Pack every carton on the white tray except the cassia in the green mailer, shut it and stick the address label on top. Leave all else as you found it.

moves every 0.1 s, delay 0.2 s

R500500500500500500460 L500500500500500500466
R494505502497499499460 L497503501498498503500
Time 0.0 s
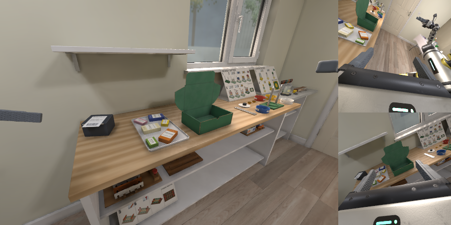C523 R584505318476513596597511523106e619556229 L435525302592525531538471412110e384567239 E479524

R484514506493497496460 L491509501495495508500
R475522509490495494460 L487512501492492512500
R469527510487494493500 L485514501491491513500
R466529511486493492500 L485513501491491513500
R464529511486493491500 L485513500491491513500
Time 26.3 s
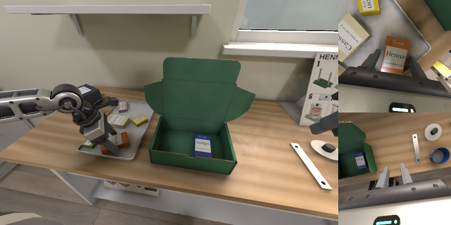C538 R580548298506593537599500484030e623530234 L450596328528595512540500408077e378532278 E520539

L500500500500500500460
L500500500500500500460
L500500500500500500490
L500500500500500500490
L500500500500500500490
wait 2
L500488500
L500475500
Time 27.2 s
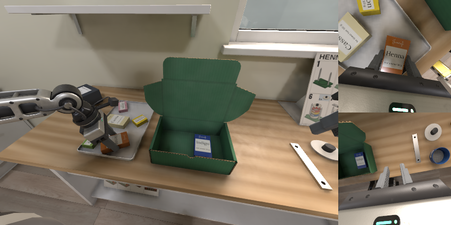C538 R580548298506593537599500484030e623530234 L450596328528595512540500408057e378532278 E520539

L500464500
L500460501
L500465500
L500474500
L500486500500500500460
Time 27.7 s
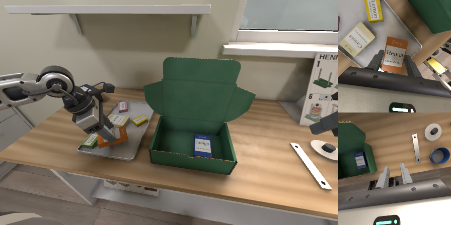C538 R580548298506593537599500484030e623530234 L449579329528595513540501408052e378531277 E520539

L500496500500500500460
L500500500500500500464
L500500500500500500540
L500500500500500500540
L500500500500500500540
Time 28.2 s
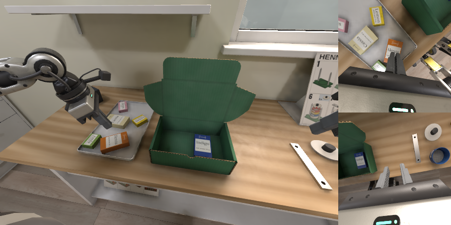C538 R580548298506593537599500484030e623530234 L449574328528595513540500408000e378531277 E520539

L500500500500500499538
hold
hold
L500502500
L500510500
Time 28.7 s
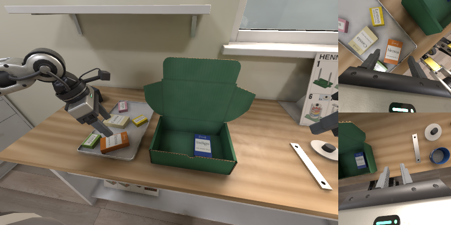C538 R580548298506593537599500484030e623530234 L450574328529595513540500408077e378531277 E520539

L500519500500501501500
L500527500
L500531500499502500500
L500529500
L500524500
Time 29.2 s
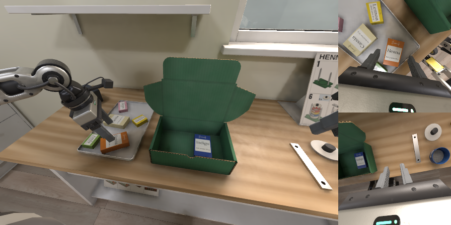C538 R580548298506593537599500484030e623530234 L450584328528595512539500408077e378531277 E520539

L500520500
L499517500
L500510500
L500504500
hold
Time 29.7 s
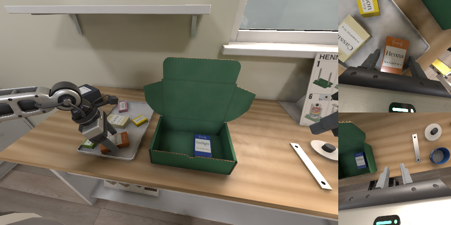C538 R580548298506593537599500484030e623530234 L449595328528595511538499407077e378532278 E520539

L500500500500500500460
L500499500500500500460
L500499500500500500460
L500500500500500500490
L500500500500500500490
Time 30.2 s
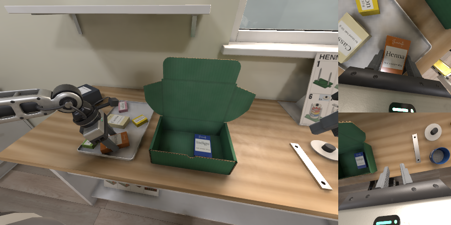C538 R580548298506593537599500484030e623530234 L449596328528595511538499407057e378532278 E520539

L500500500500500500490
L500498500
L500488500
L500476500
L500465500
L500460500
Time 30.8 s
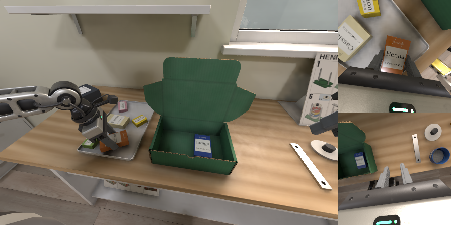C538 R580548298506593537599500484030e623530234 L449589328528595511538500407057e378531278 E520539

L500464500
L500474500
L500486500
hold
hold
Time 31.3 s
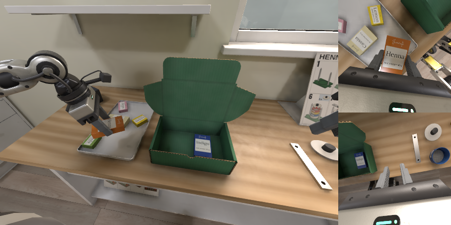C538 R580548298506593537599500484030e623530234 L449574328528595511538500407057e378530278 E520539

hold
L512499500500493500500
L524498499501486500500
L530497498501482500500
L530497497500481500500
L532497498500481500500
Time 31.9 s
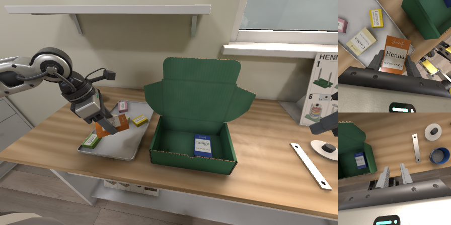C538 R580548298506593537599500484030e623530234 L456574328526595516550500414057e381531285 E520539

L533496498500481499500e524499536
L534496498500481499500e528497538
L535497498500481500500e534497539
L536499498500481500500e540498539
L538499498501481500500e545496536
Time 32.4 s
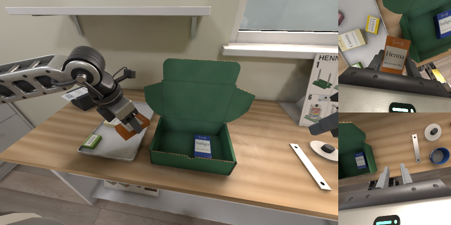C538 R580549298506593537599500484030e624530234 L474573327519595524578500437057e395532305 E520539

L541499498501481500500
L543500499500480499500
L545503501500481499500
L544509503500483499500
L531523503500488500500
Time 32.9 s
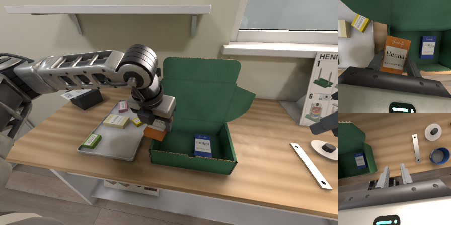C538 R580548298506593537599500484030e623530234 L496572326510595530595500469057e424530323 E520539

L515536502500494500500
L504540500
L501537500
L500529500
L499522500
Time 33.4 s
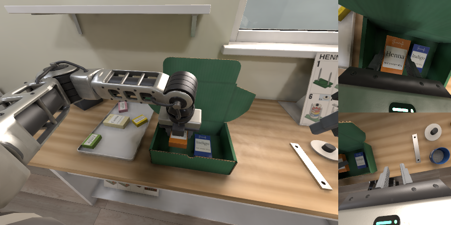C538 R580548298506593537599500484030e623530234 L508590327505595531599500484057e435538325 E520539

L499512500
L500504500500500500514
hold
hold
hold
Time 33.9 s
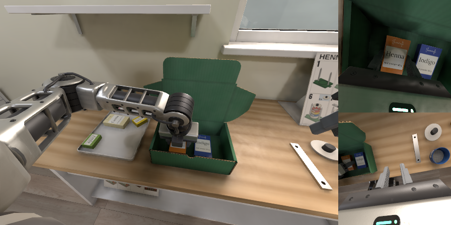C538 R580548298506593537599500484030e623530234 L508596327505595531599500484071e434542325 E520539

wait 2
L500487500e501491501
L500474500e499483502
L499462500
L496456499500500500497
L483461498
